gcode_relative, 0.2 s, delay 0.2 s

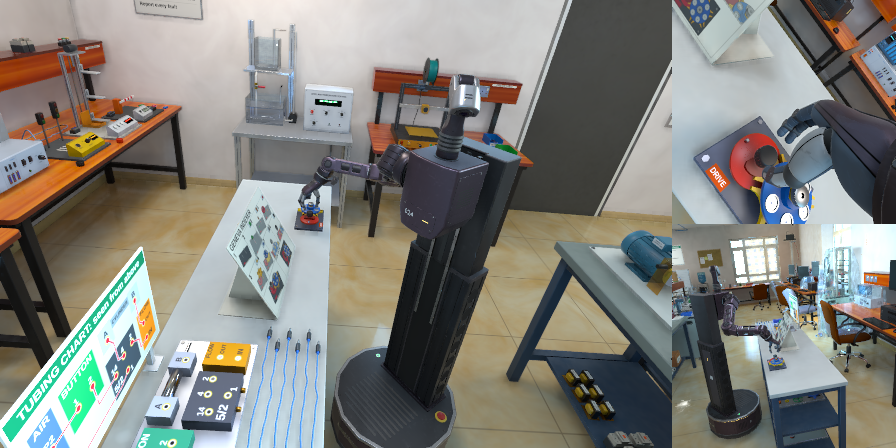R 69 -595 93, -9 5 -99, 93 -36 -10, 40, tips 13 13 104, 20 66 105, 5 65 105, -8 34 56, -18 33 50. Base. Camera 934 577 868, -57 -65 -51, -78 61 9

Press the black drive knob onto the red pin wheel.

G91 G1 X-0.2 Y-0.2 Z20.3 A0.0 B0.0 C0.0 S39.4
